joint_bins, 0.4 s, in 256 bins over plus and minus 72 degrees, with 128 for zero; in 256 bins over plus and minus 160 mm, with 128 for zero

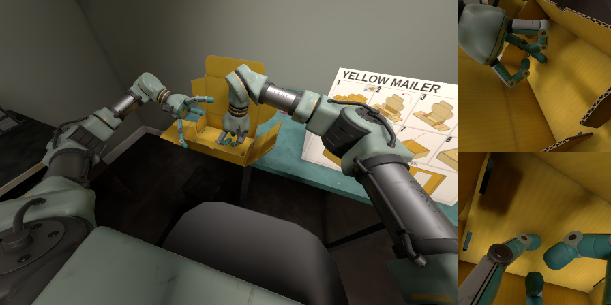R joints 89 -5 -83 72 -129 110 139, 498 134 16, 2 9 -100, 13 99 9, 10, tips 0 1 146, 16 9 108, -16 9 108. L joints 61 55 -50 78 -77 102 133, 507 244 83, -7 -91 -41, -85 27 -45, 142, tips 0 109 127, 91 -52 133, -94 -54 130. Torso joints 247. Base. Head 17 49. Camera 98 26 439, 63 19 -75, 30 -96 0

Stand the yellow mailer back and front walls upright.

128 128 128 128 128 128 128 40 128 128 128 128 128 128 128 128 128 127 128 128 126 129 130 125 255 128 126 129 125 130 130 131 129 130 128 128 128 128 128 128
